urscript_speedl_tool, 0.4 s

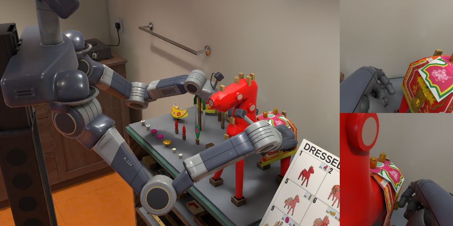R 295 653 1076, 0 86 51, 81 -30 51, 19, tips 17 23 106, 17 72 107, 6 44 74, -10 40 66, -21 39 60. L 248 661 1245, 35 70 -62, -86 -1 -50, 19, tips 17 -23 107, 17 -71 108, 7 -44 74, -10 -40 66, -22 -39 60. Base. Camera 832, -2 44 90, 100 4 0

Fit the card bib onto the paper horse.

speedl(in_tool([0.000, 0.000, 0.000, 0.00, 0.00, 0.00]), a=5) # right
rq_move(202) # right
set_thumb([0.000, 0.000, 0.000]) # right
set_index([0.000, 0.000, 0.000]) # right
set_middle([0.000, 0.000, 0.000]) # right
set_ring([0.000, 0.000, 0.000]) # right
set_little([0.000, 0.000, 0.000]) # right
speedl(in_tool([0.000, 0.000, 0.000, 0.00, 0.00, 0.00]), a=5) # left
rq_move(0) # left
set_thumb([-0.007, 0.139, -0.001]) # left
set_index([0.010, -0.129, -0.004]) # left
set_middle([-0.006, -0.205, 0.084]) # left
set_ring([-0.009, -0.188, 0.111]) # left
set_little([-0.022, -0.147, 0.100]) # left
set_base([0.000, 0.000, 0.000])
